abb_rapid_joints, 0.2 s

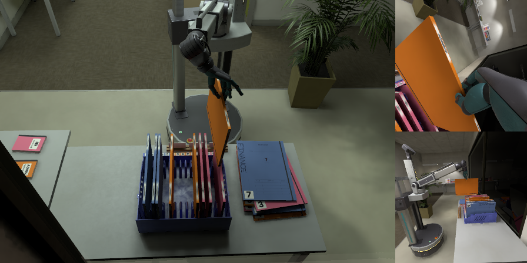R joints 24 108 307 -140 102 64, 792 -205 516, 42 -6 -90, -6 99 -9, 3, tips 19 49 117, 23 69 124, 4 65 125, -16 129 106, -27 76 107. Torso joints 713. Base. Camera 1638 -531 1359, -62 18 -76, 24 97 3
MoveAbsJ [24.3,108.5,306.7,-140.2,101.7,63.6], vmax, fine, tool0;
g_MoveTo 3.2;
Set_thumb [19.3,48.8,117.2];
Set_index [22.8,68.9,123.6];
Set_middle [4.3,65.0,125.4];
Set_ring [-16.1,128.7,105.6];
Set_little [-27.5,75.8,107.5];
Set_torso [712.9];
Set_base [0.0,0.0,0.0];

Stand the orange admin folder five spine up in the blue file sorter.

MoveAbsJ [24.4,108.4,307.9,-140.1,101.8,63.6], vmax, fine, tool0;
g_MoveTo 0.0;
Set_thumb [23.7,80.5,88.2];
Set_index [21.3,51.1,119.9];
Set_middle [4.7,50.7,120.3];
Set_ring [-16.0,128.9,105.5];
Set_little [-27.3,75.8,107.7];
Set_base [21.0,-35.0,0.0];
